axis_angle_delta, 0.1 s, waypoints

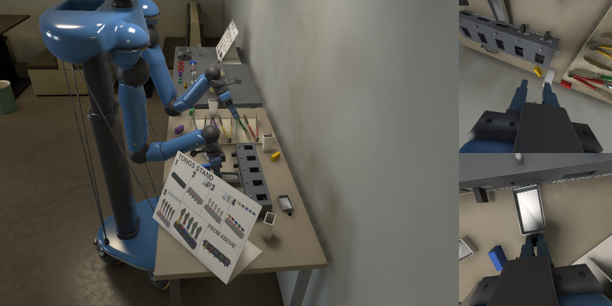R 389 -237 59, 14 2 -99, 8 -100 -1, 11. L 489 -9 240, 49 -27 -83, 4 96 -29, 33. Base. Camera 299 -1364 992, 10 81 -58, 99 -10 4

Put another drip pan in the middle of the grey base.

right position: 0.6 -0.1 0.2; gripper: 0.0
left position: 0.0 -0.1 0.0; rotation: 0.26 0.93 -0.27 0.4
base: 0.0 0.0 0.0
